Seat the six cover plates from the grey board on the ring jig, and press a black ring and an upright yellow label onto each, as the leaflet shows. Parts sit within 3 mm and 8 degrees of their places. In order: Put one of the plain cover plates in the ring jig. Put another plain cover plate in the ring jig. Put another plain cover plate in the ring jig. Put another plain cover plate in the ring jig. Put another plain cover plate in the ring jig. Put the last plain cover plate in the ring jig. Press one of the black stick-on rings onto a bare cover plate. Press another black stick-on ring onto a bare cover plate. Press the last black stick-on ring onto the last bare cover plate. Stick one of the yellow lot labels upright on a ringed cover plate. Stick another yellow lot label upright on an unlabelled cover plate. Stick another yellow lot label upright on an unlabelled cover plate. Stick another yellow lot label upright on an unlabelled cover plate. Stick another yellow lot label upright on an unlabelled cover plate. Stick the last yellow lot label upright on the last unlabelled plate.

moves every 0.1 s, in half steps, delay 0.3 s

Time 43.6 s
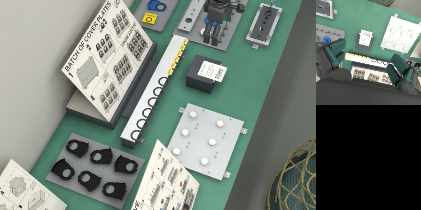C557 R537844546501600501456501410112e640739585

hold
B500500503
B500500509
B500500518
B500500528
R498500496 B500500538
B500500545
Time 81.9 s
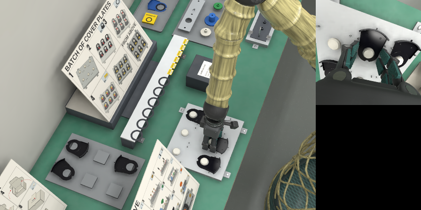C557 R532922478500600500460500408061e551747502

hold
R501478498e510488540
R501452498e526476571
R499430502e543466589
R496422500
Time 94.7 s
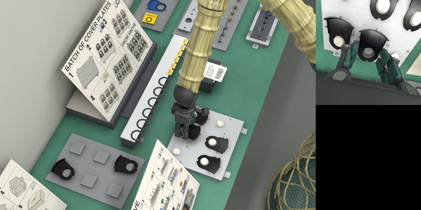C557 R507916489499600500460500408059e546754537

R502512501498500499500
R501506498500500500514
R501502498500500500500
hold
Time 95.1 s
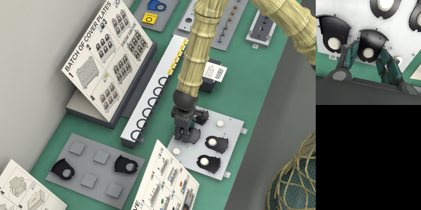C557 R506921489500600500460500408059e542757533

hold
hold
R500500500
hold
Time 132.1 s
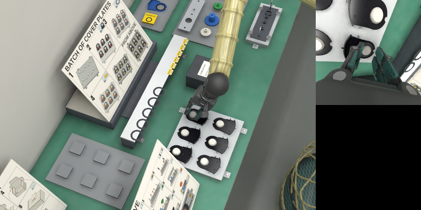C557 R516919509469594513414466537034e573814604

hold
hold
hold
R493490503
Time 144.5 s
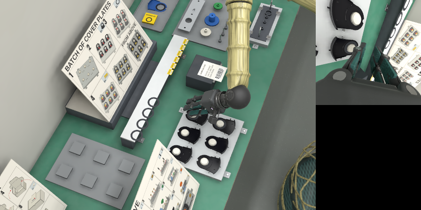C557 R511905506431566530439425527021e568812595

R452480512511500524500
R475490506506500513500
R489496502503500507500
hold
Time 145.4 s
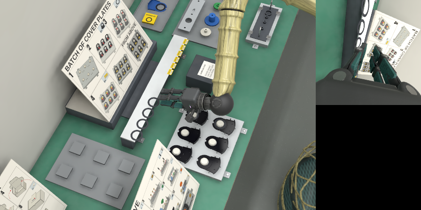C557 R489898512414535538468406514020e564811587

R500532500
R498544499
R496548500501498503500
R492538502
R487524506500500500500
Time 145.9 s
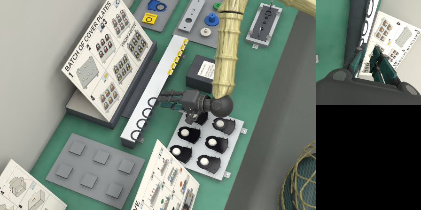C557 R489902512414535538468406514020e563813586

R483512508
R483508508
R488502504
R494494501
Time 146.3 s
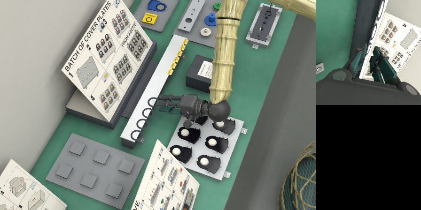C557 R487909513414534538469406514020e561818584

R500486500
R500486500
hold
hold
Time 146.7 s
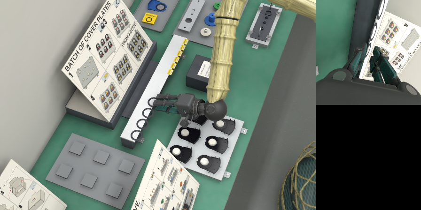C557 R484909513414534538469406514021e561818585

R501500498500500500480
hold
hold
hold
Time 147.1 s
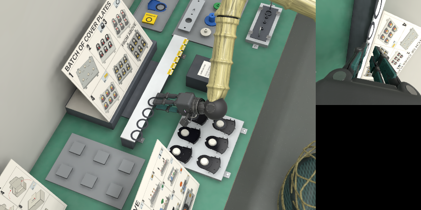C557 R484908514414534538469406514020e562817585

hold
hold
hold
hold
R504488498
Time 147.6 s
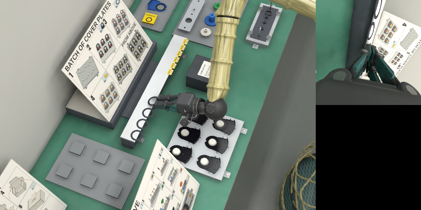C557 R484908513414534538469406514000e562817585

R511478490499500497500
R532484468496500488500
R553498446491500480500
R567516431489500476500
R573528426490500475500e485516472
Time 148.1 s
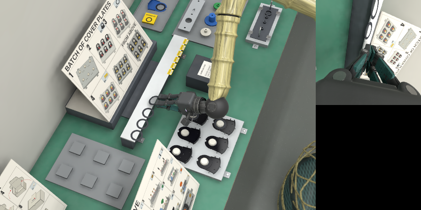C557 R486905512415536537467407514000e562815585

R572534427490500475500
R566534433489500476500
R548526450492500483500
R532518468496500488500
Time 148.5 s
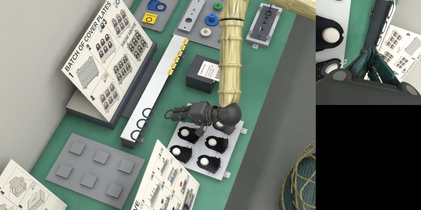C557 R501909497422553534451415521000e560816581

R518510483497500493500
R507504493498500496500
hold
hold
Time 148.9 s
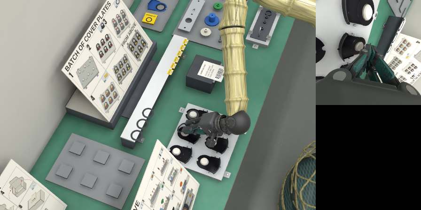C557 R510914488429563531442423525000e557819575

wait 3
R500508500
R500516500
R500514500
R501506498500500500510
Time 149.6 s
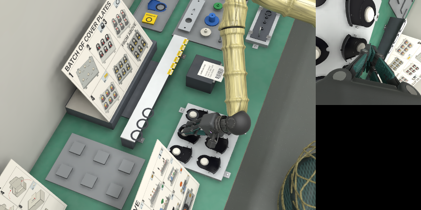C557 R511914487430564531441423526000e557819575

R501500498500500500503
hold
hold
hold
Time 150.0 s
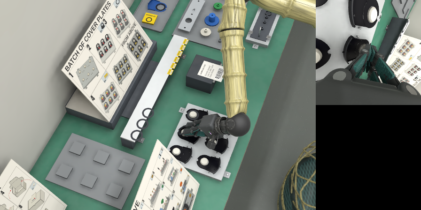C557 R511917487430564531441423526001e557821574

hold
hold
R503504499494500487500
R506508499490500475500
R504508500486500470500
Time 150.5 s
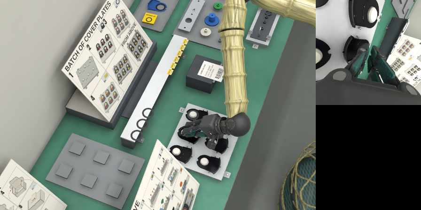C557 R511917487430564531441423526008e557821574

R501510498485500467500
R501510498484500466500
R501508498484498466500
R500506500485498467500e509524531
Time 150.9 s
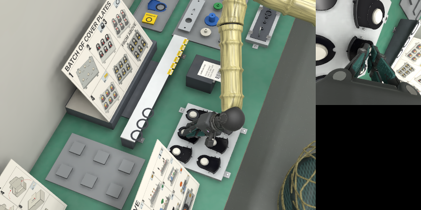C557 R512918487443578525429437531008e558821579

R498504499488500471500
R500504500492500483500
hold
R504500498
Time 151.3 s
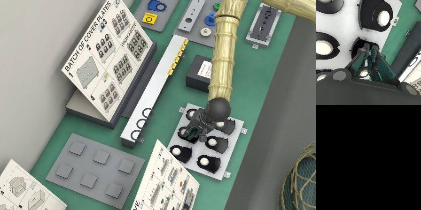C557 R512920487464592516416461536008e560825586

R507500497
R507502497
R507498497
R501494498
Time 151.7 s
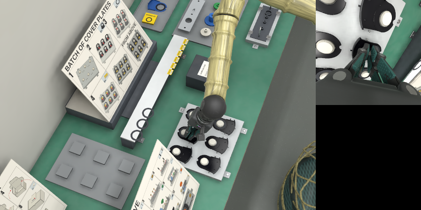C557 R512921487469594513414466537008e561827588

R492490502500500500513
R488488504
R490490505500500500524
R493494503
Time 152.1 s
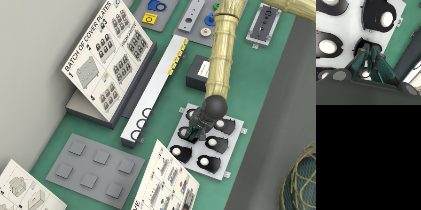C557 R513920486468594513414466537008e561826588

hold
hold
hold
hold
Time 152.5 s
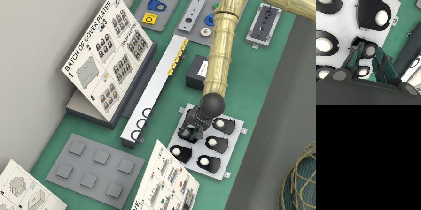C557 R511918487469594513414466537034e561825589

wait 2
R490500505
R480498509
R483500508
R493504503
R500514500
R502518497
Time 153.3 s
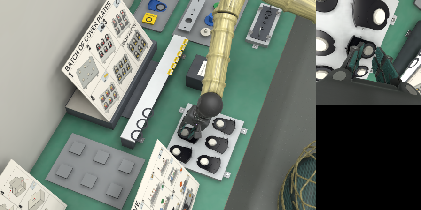C557 R508918488469594513414466537034e562825589

R501514498
R500514500
hold
hold
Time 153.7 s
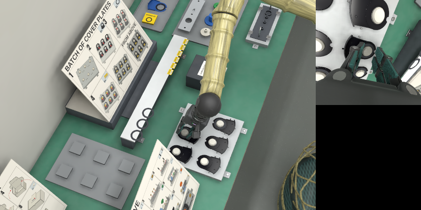C557 R508920488469594513414466537034e561826589

hold
R494506501
R493490503
R490470505503500507500
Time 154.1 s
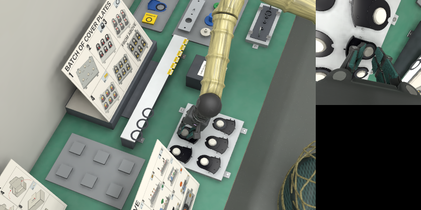C557 R508920488469594513414466537033e561826589

R472452511512502526500
R454444520521502549500e500460481
R439446525528500560500
R431448530529500566486
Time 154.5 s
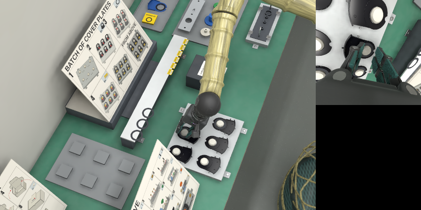C557 R507918489468594514414465537034e562824589

R434448529528500565500
R442452525525500561500
R458464518520500546500
R474478512514500530500
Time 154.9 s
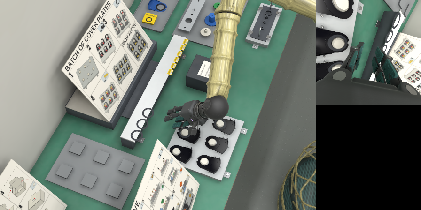C557 R494906495434569529437428528034e561816583

R486486508508500517500
R493492503504500509500
R497496501
hold
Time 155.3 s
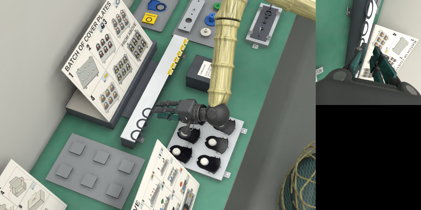C557 R485898499415538537465408515020e560813577

hold
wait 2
R500524500e494522498
R497548501
R493556503
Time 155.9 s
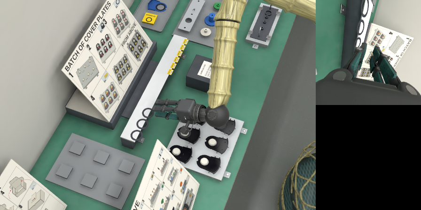C557 R484897499414534537469406514020e559812576

R488546504
R483532508
R477518509
R484504506
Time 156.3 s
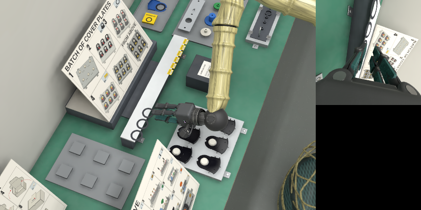C557 R483905500414534537469406514020e558818575

R494494501
R500486500
R500486500
hold
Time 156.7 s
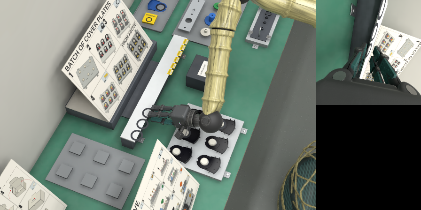C557 R479910501414534537469406514020e557821575

hold
R500500500500500500480
hold
hold
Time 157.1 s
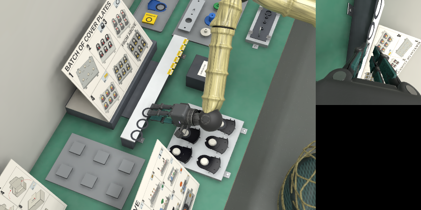C557 R479908501414534537469406514020e557820575

hold
hold
hold
R505488496
